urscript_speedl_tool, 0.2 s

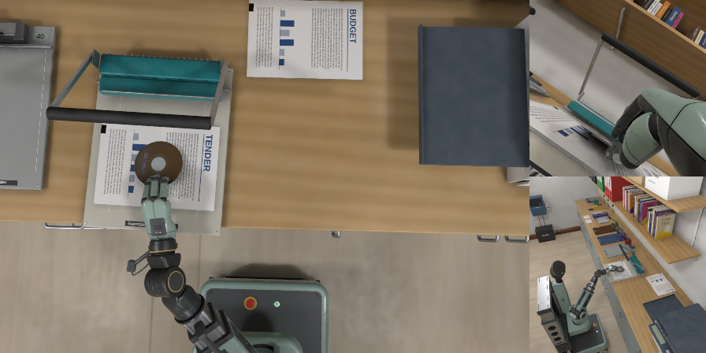R -270 1083 107, -7 60 79, -5 -80 60, 14, tips 15 33 124, 19 62 125, 4 61 125, -12 59 121. Camera 1130, -1 99 12, 100 1 0

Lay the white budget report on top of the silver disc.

speedl(in_tool([0.001, 0.010, -0.071, 0.06, 0.00, 0.01]), a=5)
rq_move(208)
set_thumb([0.000, 0.007, 0.000])
set_index([0.003, -0.007, 0.001])
set_middle([0.000, -0.008, 0.000])
set_ring([0.000, 0.000, 0.000])
